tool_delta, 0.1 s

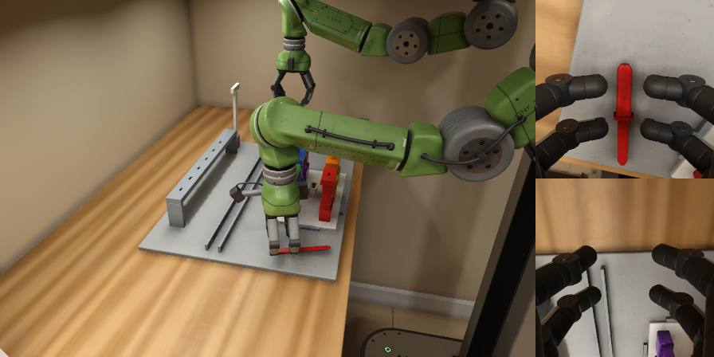R 72 410 1186, 0 100 0, 97 0 -25, 41, tips 19 -28 147, 18 29 147, -18 28 146, -18 -29 146. L 26 518 661, 4 100 1, -7 0 100, 24, tips 19 20 131, 18 -20 130, -18 -20 130, -18 20 130. Base. Camera 549, 0 49 87, 100 0 0

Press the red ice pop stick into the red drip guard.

R500500500500500500499t500499499i500500500m500500500r500500500 L500500515501500499501i500500500m500500500r500501500 B500500500
